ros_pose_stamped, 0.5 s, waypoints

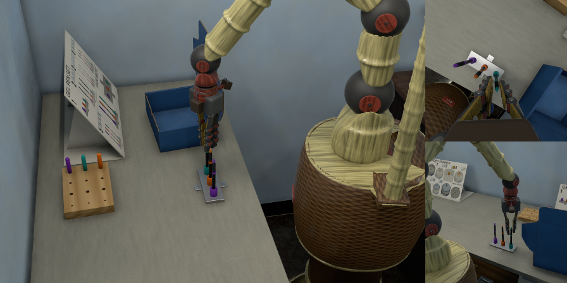R 466 -51 136, -1 0 -100, 75 -66 -1, 17. Base. Camera 367 1310 1193, 5 -79 -61, -100 -6 0
pose: {position: {x: 0.4665, y: -0.0511, z: 0.1356}, orientation: {x: -0.911, y: -0.412, z: 0.003, w: 0.003}}
gripper: {position: 0.0170}
base: {forward: 0.0000, left: 0.0000, turn_left: 0.000}

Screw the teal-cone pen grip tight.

pose: {position: {x: 0.4670, y: -0.0499, z: 0.1359}, orientation: {x: -0.634, y: -0.773, z: 0.001, w: 0.003}}
gripper: {position: 0.0070}
